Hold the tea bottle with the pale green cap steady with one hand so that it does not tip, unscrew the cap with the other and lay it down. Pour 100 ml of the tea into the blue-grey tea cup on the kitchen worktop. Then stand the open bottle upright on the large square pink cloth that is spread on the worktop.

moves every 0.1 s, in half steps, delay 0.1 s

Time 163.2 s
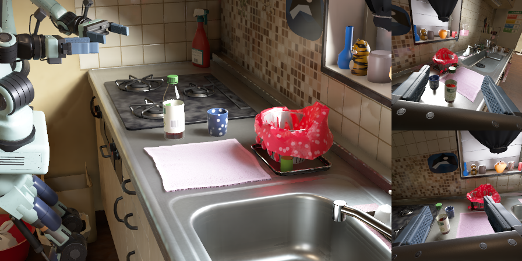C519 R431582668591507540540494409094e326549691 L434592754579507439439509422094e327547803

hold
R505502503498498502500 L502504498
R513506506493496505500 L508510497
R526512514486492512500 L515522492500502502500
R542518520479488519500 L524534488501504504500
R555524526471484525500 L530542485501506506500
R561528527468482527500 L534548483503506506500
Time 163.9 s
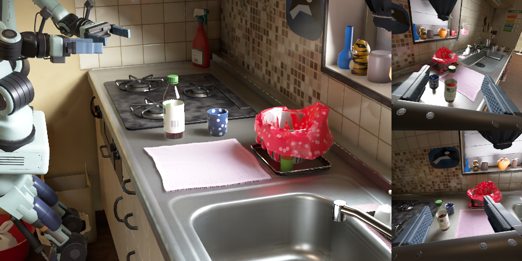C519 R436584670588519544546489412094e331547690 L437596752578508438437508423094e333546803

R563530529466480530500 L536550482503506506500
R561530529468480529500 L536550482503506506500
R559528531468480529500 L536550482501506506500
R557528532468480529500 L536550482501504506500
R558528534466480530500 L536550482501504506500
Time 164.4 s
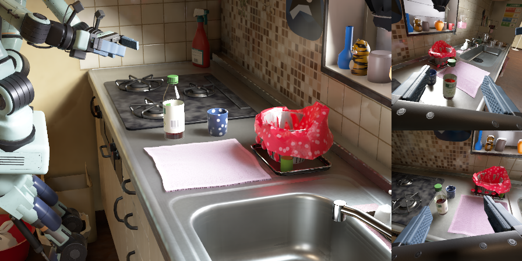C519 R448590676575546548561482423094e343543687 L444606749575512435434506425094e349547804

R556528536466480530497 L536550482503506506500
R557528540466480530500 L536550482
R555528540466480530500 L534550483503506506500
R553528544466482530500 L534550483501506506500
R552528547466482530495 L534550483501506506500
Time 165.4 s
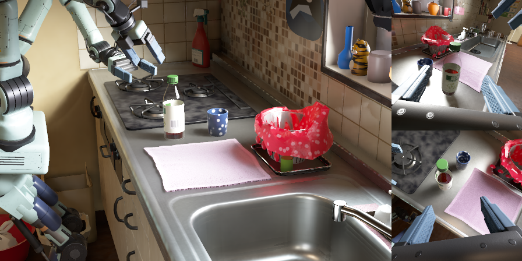C519 R468601693537587533585483451078e374542681 L457625742569519430428503430094e376556802

R536526565469482525500 L530544483
R532520564473484522495 L528540486501506506500
R530516566473484520500 L528540486
R535516569473484520495 L528542486501506504500
R538522577471484523500 L530544483501504504500
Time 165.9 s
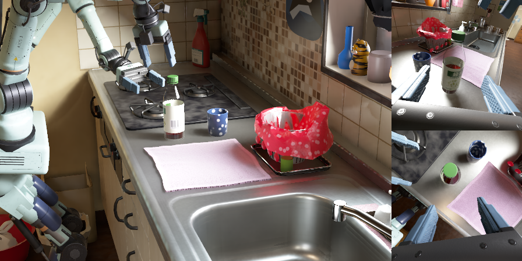C519 R475606708515597517594491466068e399554664 L464634738565522427425502433094e385561801

R539528583469484525500 L532544485503504506500
R530528576473486522500 L528538488503504506500
R520522562478488517500 L521530491
R510512539485492510500 L511518494
R505506519493496505497 L506510497
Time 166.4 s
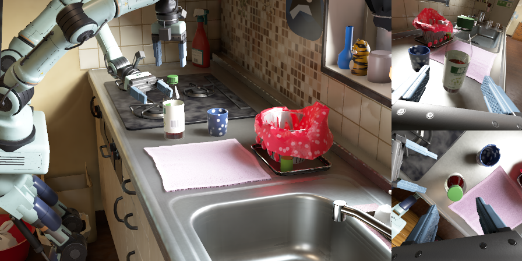C519 R481610720501600502597500475068e423569675 L469641736563524426424500435094e392567800

R501502508496498501497
hold
hold
hold
hold
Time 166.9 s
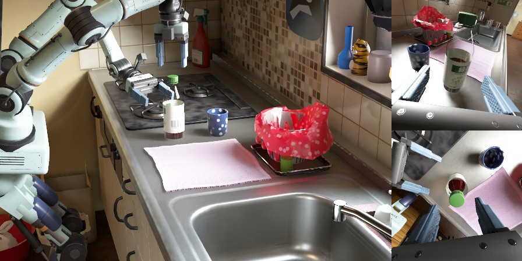C519 R481611722500600500597500476065e424570677 L469642736563525426424500435094e393567799

hold
R500504500 L507504491
R500508500500500500497 L515508481
R500516500e505508491 L531516463
R500522500500500500497 L543522449
R500528500 L551528437
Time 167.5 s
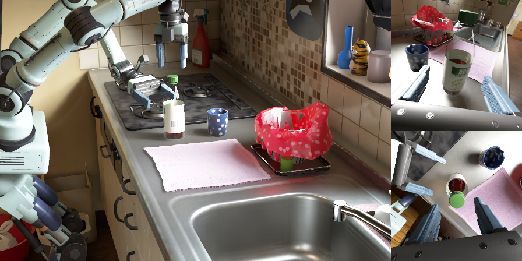C519 R481612722500600499597500476059e424571676 L473644732563525426424500435094e396570797

R500530500500500500497 L554530433
R500530500 L554530433
R500530498502500500497 L551530437
R500530498 L543524449
R500528500 L531518463500500500490
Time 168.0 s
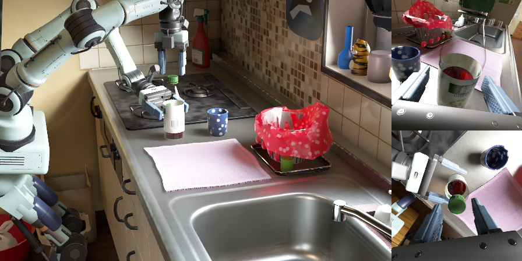C519 R481618722500600500597500476053e424571674 L483649719563525426424500436094e405578789

R500522500500500500500 L517508477
R500516500
hold
hold
hold
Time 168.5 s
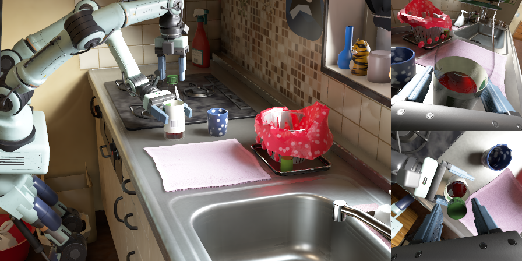C519 R481621722500600500597500476053e424572673 L485650716562524426423500436084e407580787

L500502500500500500479
hold
hold
hold
L500502500500500500494
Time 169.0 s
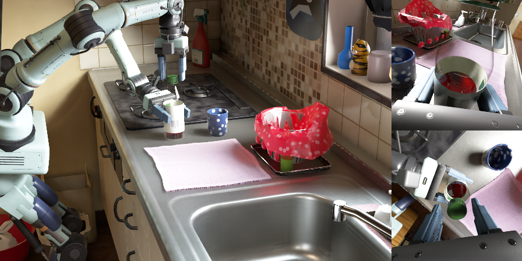C519 R481621722500600500597500476053e424572673 L485650716562524426423500436068e407580787

hold
hold
R500500500500500500491
hold
R500502502
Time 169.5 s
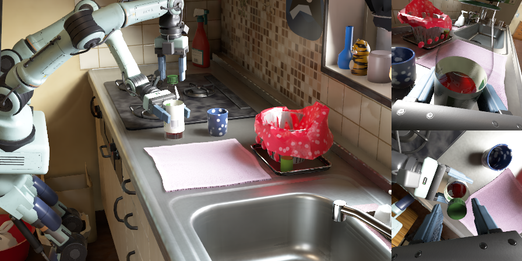C519 R481621722500600500597500476044e424572673 L485650716562524426423500436067e407580787

hold
R500500502500500500481
R500500500
hold
hold
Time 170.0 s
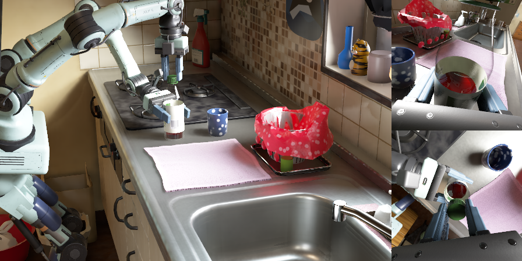C519 R481622722500600500597500476032e424572673 L485650716562524426423500436067e407580787

R500500500500494500492
R500500500500480500500
R500500500500458500500
R500500500500434500500e509514495
R500500500500406500500
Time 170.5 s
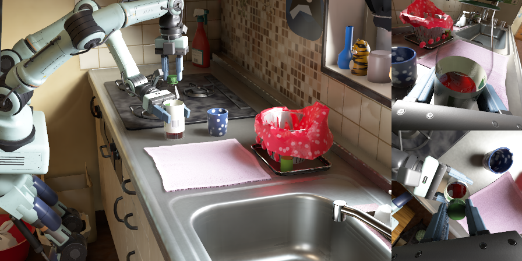C519 R481622722501600500600499496032e425572673 L485650717564524427425501434066e407580787

R498500502500382502500 L500502498
R498500500500364502500e515522492
R498500502500356502500
R498500502500356502500
R500500502500358502500e515522494
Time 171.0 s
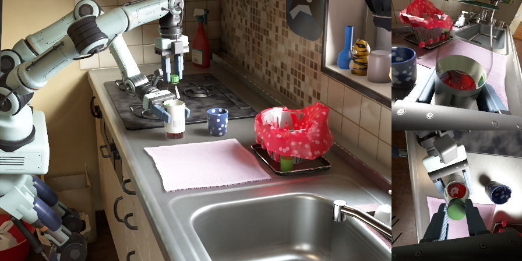C519 R481621722500600499566500576032e427576672 L485650717563524426424500435066e407580787

R500500502500358502500
R500500502500358502500e515526492
R500500502502358502500
R500500502502358502500
R500500502502358500500e502508498
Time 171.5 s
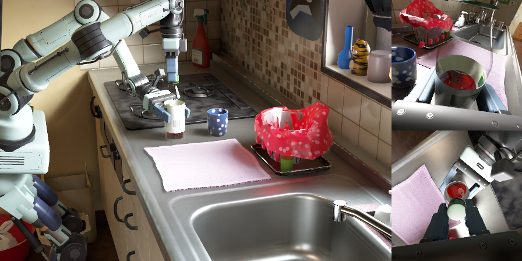C519 R481621721500600499476501597032e430580670 L485650717563524426424500435066e407580787

R500500502502358500500
R501500504502358500500e498498500
R501500504502358502500
R501500504502356502500e498494500
R501500504502356502500
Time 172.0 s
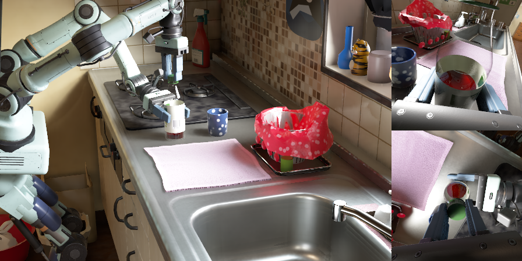C519 R481621721500600499407500536032e430580671 L485650717563524426424500435066e407580787

R499500504502356502500
R499500504502358502500e500498500
R499500504502358502500
R499500504502358502500
R499500504502358502500e500500500
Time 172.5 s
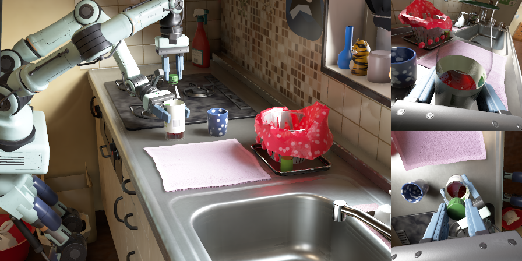C519 R481621721501600499417500444032e430580670 L485650717563523426424500435066e407580787

R499500504502358502500
R497500505503358504500e498498502
R497500505500356502500
R497500505500364502500
R497500505500380502500
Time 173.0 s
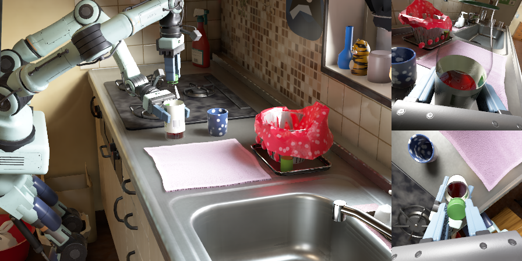C519 R481621722501600499497499400032e429580670 L485650717563523426424501436066e407580787

R498498502501410504500
R498492502502446502500
R498490502
hold
R500496500500498502500
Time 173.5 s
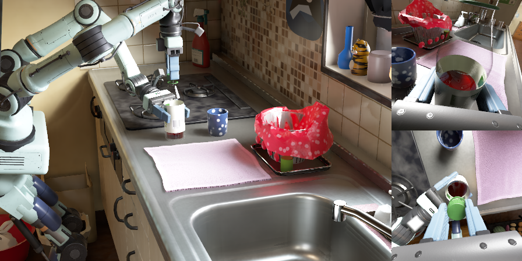C519 R481620722501600500528500404032e430581670 L485650717563524426423501436066e407580787

hold
hold
hold
R502488500500502500500
R507476495500506500500
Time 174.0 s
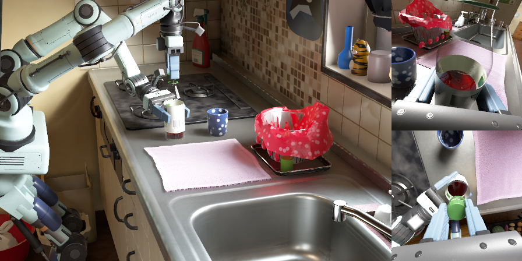C519 R481619722500600500528500404032e430581671 L485650717563524426423500436066e407580787

R530472473500518500500e497486517
R557480451500530500500e501492522
R576494432500542500500e510506525
R584508426500548500500
R578526431500550498500
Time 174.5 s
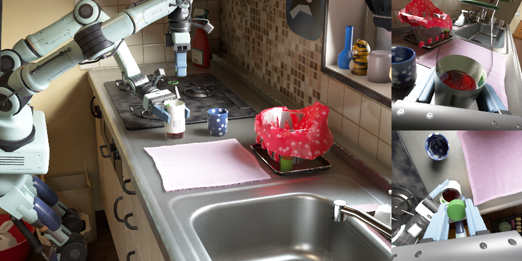C519 R491616713499600500509500400032e431581675 L485650716562525426423500436066e407580787

R569542439500550498500
R561558448498550498500
R552570456500550500500
R545580463500550500500
R539590466500550500500
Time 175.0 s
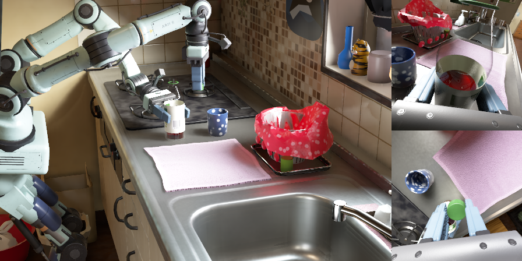C519 R504629702500600500472500404032e435588678 L485650716562525426423500436066e407580787

R534596470500550498500
R532600473500550498500
R530602473500550500500
R529604475500548500500 L500500498
R525606478500542500500e517558489 L500490498
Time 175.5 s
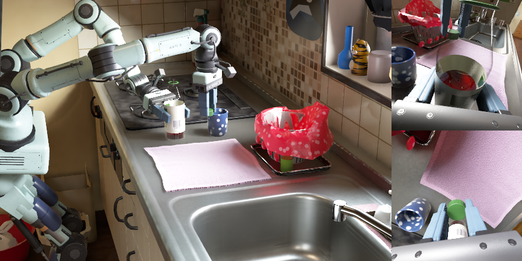C519 R510648697500600500442500419032e438597675 L485650716562525426423500436066e407580787

R520606483500534500500 L500478498
R514598488500524500500 L500456498
R509584493 L502436500
R503562495 L500436500
R500544498 L500448500
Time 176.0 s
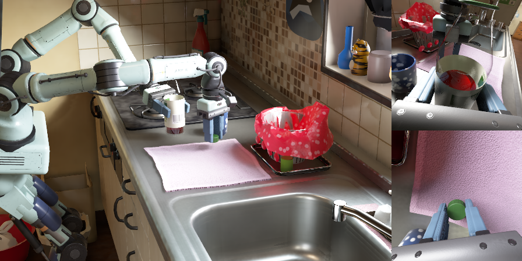C519 R512665695499600500431500427032e441607674 L485643716563525426424500436066e404576788

hold
R500512500 L500484500
hold
hold
hold
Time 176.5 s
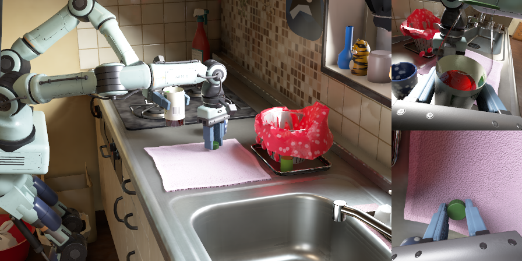C519 R512668695500600500431500427032e441608673 L485639716562524426423500436066e402574788

hold
R500500500500502500520 L507498509506500499500
R500498500500502500523 L515500520512498500500
R500484500 L528500538526496500500
R498462502500500498508 L538502551536494500500
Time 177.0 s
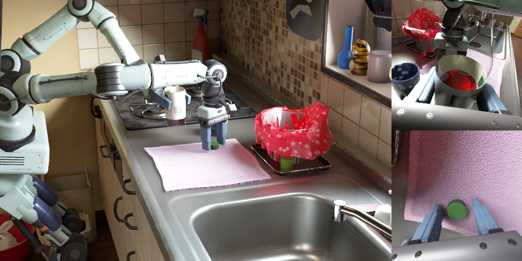C519 R512667695500600500431500428063e441608673 L488640719563530429424505435066e401573789

R499428506501502494500 L546502562547494501500
R496398515504504489510 L549502567549494501500
R496376525511508480500e472428466 L551504571551492500500e494488485
R494368537516510471509e460420452 L551504571551492500500
R493372548519512465500e451418443 L551508571551492500500
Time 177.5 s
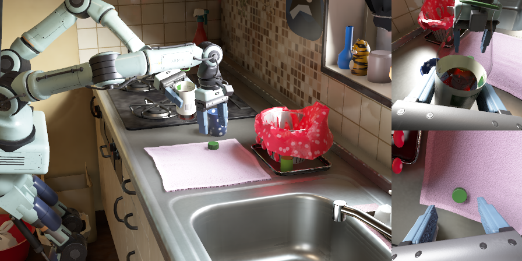C519 R512646699511599505428512431082e437597669 L497641732565552445427526437066e400570787

R492380554520514460509e447418443 L549508569551492500500
R490388556520514458500e444422450 L549510569551492500500
R492398552520514460503 L547510570550492498500
R492418542515512467500 L547512568553492500500
R493438531512510476500 L545510566552492498500
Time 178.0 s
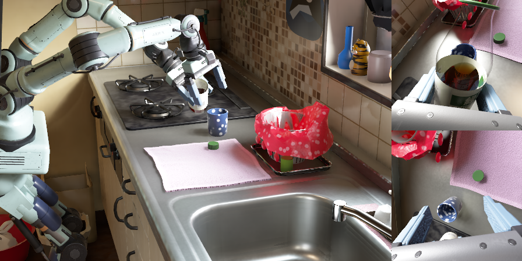C519 R510626709537592515429538441094e426582660 L507643746568567469429546446066e401570771

R497464519 L545510566553492500500
L544512564551492500500
L542514562551492500500
L539514559548494499500
L532510548540494498500
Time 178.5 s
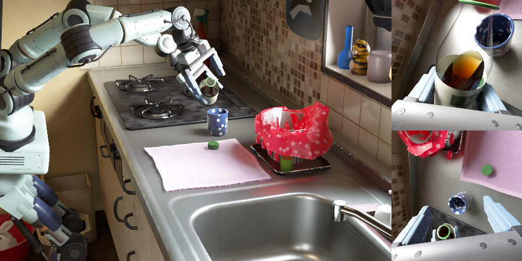C519 R510623710541590516430543443094e424579659 L515646758568573496432562462066e404578754

R498500500 L522506535528496500500
L513502520516498500500
L505500509
hold
hold
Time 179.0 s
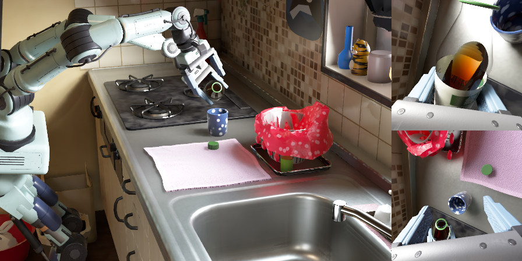C519 R510623710541590516430543443094e424579659 L518647762569573504432566467066e406583750

hold
L498502500506500501500
L496504501512500502500
L494508503521500503500
L494512503529500504500
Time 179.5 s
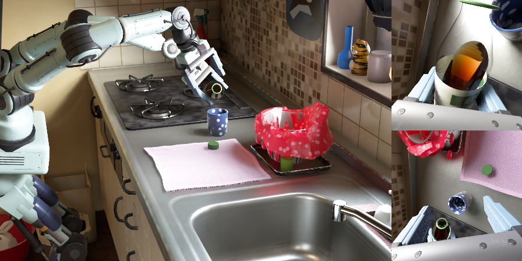C519 R510623710541590516430543443094e424579659 L517648762568573509432567471066e406585748

L495512505533500503500
L497510505533500503500
L497498505531500501500
L499486504529500502500
L499482504520500501500
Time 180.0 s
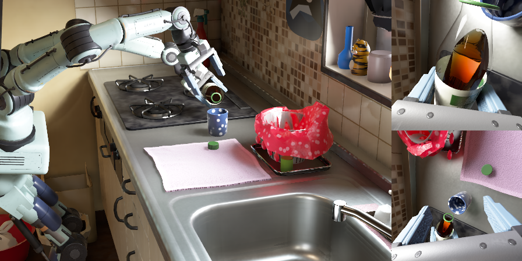C519 R510623710541590516430543443094e424579659 L517649763567571524430570486066e405591740

L500486502
L500492502506500501500
hold
hold
L498496500502500500500
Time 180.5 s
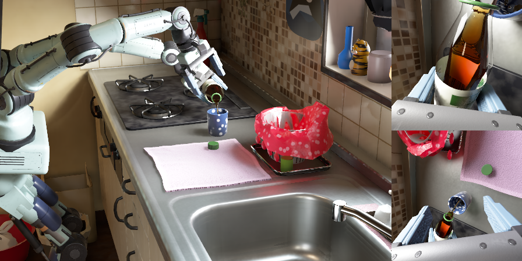C519 R510623710541590516430543443094e424579659 L517647763566570527430570489066e405592738

hold
L498496500502500500500
hold
L500496500502500500500
hold
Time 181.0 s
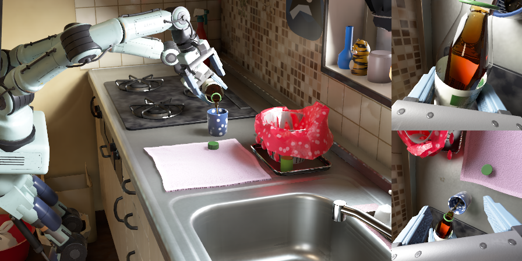C519 R510623710541590516430543443094e424579659 L517647763566570528430571490066e405592738

L500496498502500500500
hold
L500496498504500501500
L500496500
hold
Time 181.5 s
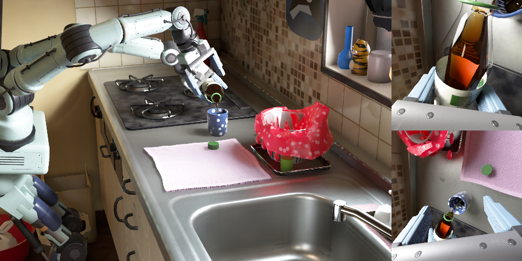C519 R510623710541590516430543443094e424579659 L517647763566569529430570491066e405593737

L498496502
hold
hold
hold
hold
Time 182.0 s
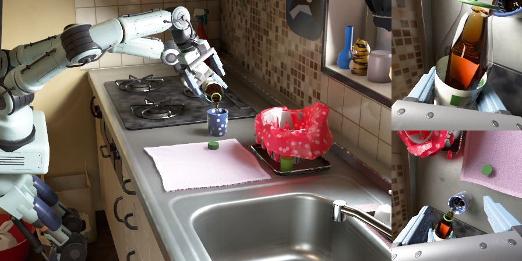C519 R510623710541590516430543443094e424579659 L517646763566569529430570491066e405593737

hold
hold
hold
hold
hold
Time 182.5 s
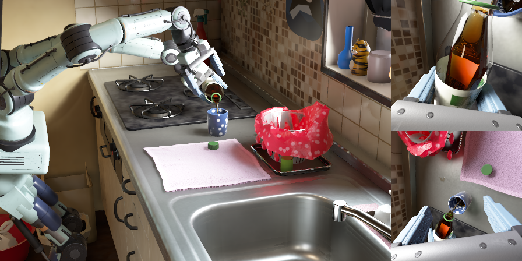C519 R510623710541590516430543443094e424579659 L517646763566569529430570491066e405593737

hold
L500494500506500499500
L500490500508500501500
L500488498508500501500
L500492498
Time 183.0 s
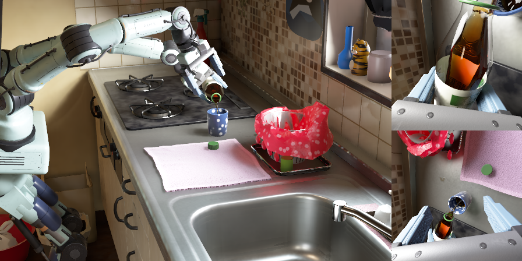C519 R510623710541590516430543443094e424579659 L517645763566569531429571494066e405594736

hold
hold
hold
hold
hold
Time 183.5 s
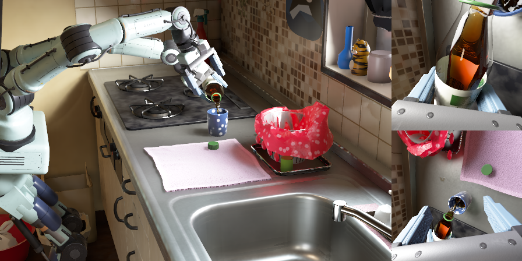C519 R510623710541590516430543443094e424579659 L517645763566568532429571494066e405594736

hold
hold
hold
hold
L500508500492500499500
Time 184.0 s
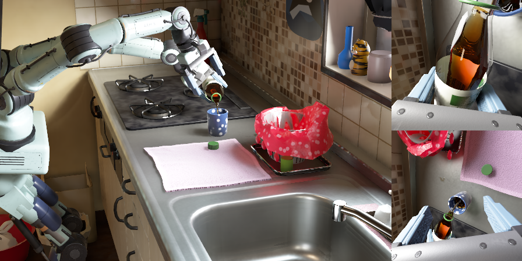C519 R510623710541590516430543443094e424579659 L517645763566568532429570494066e405594736

L500518498481500497500
L500526498467500497500
L499524494459500496500
L499508492455500495500
L500490488455500495500
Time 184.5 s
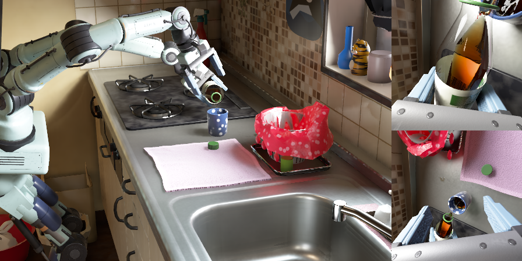C519 R510623710541590516430543443094e424579659 L517649762567572518431569480066e405589742

L500480488463500496500
L500480490473500498500
L501488492484500498500
hold
hold
